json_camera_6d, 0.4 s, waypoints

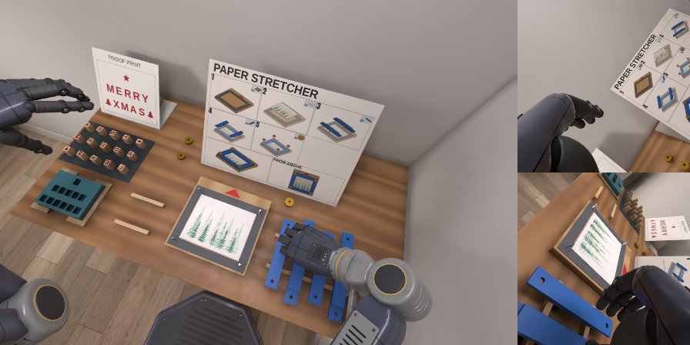R 94 183 563, 2 24 97, -91 -40 12, 37, tips 15 21 124, 21 73 125, 4 73 125, -13 73 122, -28 75 109. L -347 -82 443, 21 2 98, -71 69 14, 96, tips 15 12 123, 21 -106 124, 4 -106 125, -13 -107 122, -28 -104 102. Base. Camera 1470, 4 -47 -88
{"right": {"position": [0.094, 0.183, 0.563], "rotation": [-0.419, 0.883, -0.211, -0.908, -0.403, 0.117], "gripper": 0.037, "thumb": [0.015, 0.021, 0.124], "index": [0.021, 0.073, 0.125], "middle": [0.004, 0.073, 0.125], "ring": [-0.013, 0.073, 0.122], "little": [-0.028, 0.075, 0.109]}, "left": {"position": [-0.347, -0.082, 0.443], "rotation": [0.670, 0.725, -0.162, -0.712, 0.689, 0.138], "gripper": 0.096, "thumb": [0.015, 0.012, 0.123], "index": [0.021, -0.106, 0.124], "middle": [0.004, -0.106, 0.125], "ring": [-0.013, -0.107, 0.122], "little": [-0.028, -0.104, 0.102]}, "base": [0.000, 0.000, 0.000]}

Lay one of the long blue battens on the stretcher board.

{"right": {"position": [0.107, 0.196, 0.575], "rotation": [-0.323, 0.914, -0.244, -0.946, -0.303, 0.119], "gripper": 0.036, "thumb": [0.015, 0.021, 0.124], "index": [0.021, 0.073, 0.125], "middle": [0.004, 0.072, 0.126], "ring": [-0.013, 0.073, 0.122], "little": [-0.028, 0.075, 0.109]}, "left": {"position": [-0.347, -0.082, 0.443], "rotation": [0.670, 0.725, -0.162, -0.712, 0.689, 0.139], "gripper": 0.096, "thumb": [0.015, 0.012, 0.123], "index": [0.021, -0.106, 0.124], "middle": [0.004, -0.106, 0.125], "ring": [-0.013, -0.107, 0.122], "little": [-0.028, -0.104, 0.102]}, "base": [0.000, 0.000, 0.000]}
